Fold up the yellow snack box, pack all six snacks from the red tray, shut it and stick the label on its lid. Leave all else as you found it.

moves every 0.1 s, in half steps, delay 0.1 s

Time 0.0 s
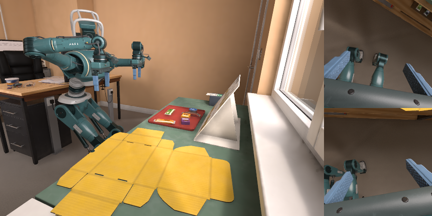C518 R425547477501600499486499401110e350501473 L456549578499600500487500401110e452525646

hold
R500496500 L500496500
R500484500e500484500 L500484500e500484500
R500466500e500466500 L500466500e500466500
R500452500e500452500 L500452500e500452500
R500444500e501448502 L500444500e499448498
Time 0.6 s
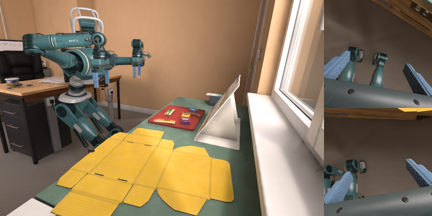C518 R425542477501600499486499401110e350498473 L456544578500600500487500401110e452521646

R500446500e501450502 L500446500e499450498
R500454500e500456500 L500456500e500456500
R500458500e500458500 L500458500e500456500
R500462500e500460500 L500460500e500460500
R500460500e500460500 L500458500e500460500
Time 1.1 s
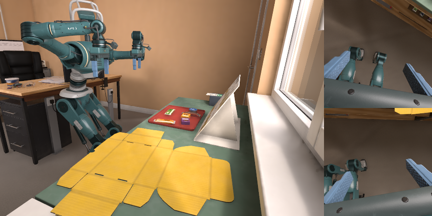C518 R425529477501600499486499401110e351485473 L456531578500600500487500401110e452509645

R500462500e500460500 L500464500e500462500
R500472500e499466498 L500472500e501468502
R500488500e499480498 Le503482501
Re501496497
hold
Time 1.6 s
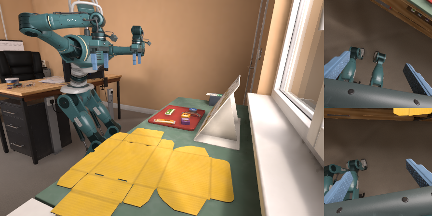C518 R425522477501600499486499401110e350476473 L456524578499600500487500401110e452500646

hold
hold
R500500500
R497506499
R496516500503500501500
R494526500506500500500
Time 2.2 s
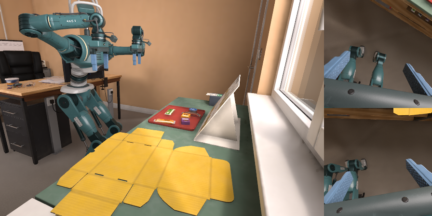C518 R425523477501600499486499401110e350477472 L456524578499600500487500401110e452500646

R493538505508500499500e491544488
R493548511508498499500e497558486
R499556520509494501500e503564486
R507562530511490500500e512570487
R514564544511486500500e523576487
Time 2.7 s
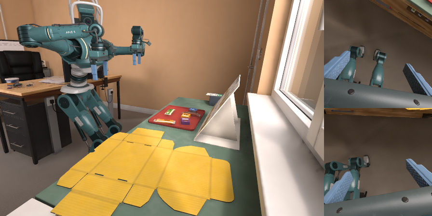C518 R424535480500600507489507401110e349489470 L456524578499600500487500401110e452500646

R523562557508482499500e531580493
R531558572508476497500e547576495
R539552582505472496500e558568500
R544540590502468495500e572554505
R546528596498464494500e580544509
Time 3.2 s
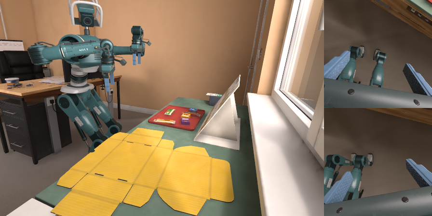C518 R431550497500599514509513401110e359508468 L456524578500600500487500401110e452500646

R544518595495462493500e585536516
R540510592492464490500e582524519
R536504585490466491500e580510521
R530498574488468490500e574496522
R523494562488472490500e563490521
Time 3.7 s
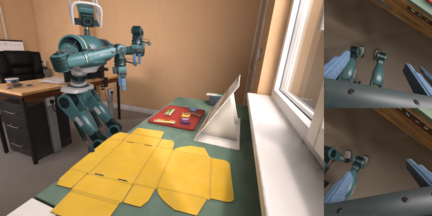C518 R442554520503600507541505409110e381517472 L456524578499600501487500401110e452500646

R519492551488476492500e551490517
R514494538491482493500e540494517
R508496527494488496500e528494513
R503498514497494497500e513496506
hold
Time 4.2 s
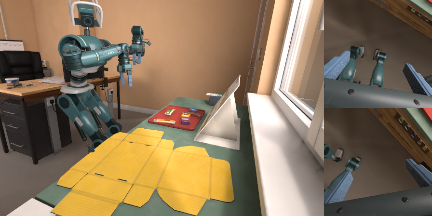C518 R446553531508600499555494417110e393515476 L456524578499600500487500401110e452500646

hold
hold
hold
B501498500
B501495499
B502493499
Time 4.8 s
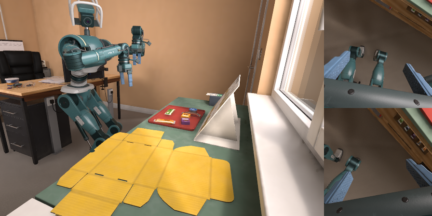C518 R446552531509600499556494417110e394514476 L456524578500600500487500401110e452500646

B502491499
B503489499
B503487499
B504485498
B504483498
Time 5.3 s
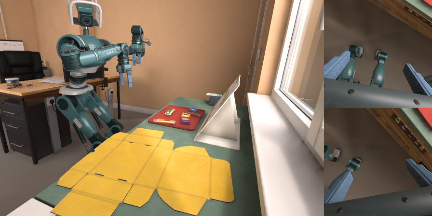C518 R446552525509600499555494417110e394514471 L457524572499600500487500401110e453500640

B505481498
B505479498
B506477497
B506475497
B507474497
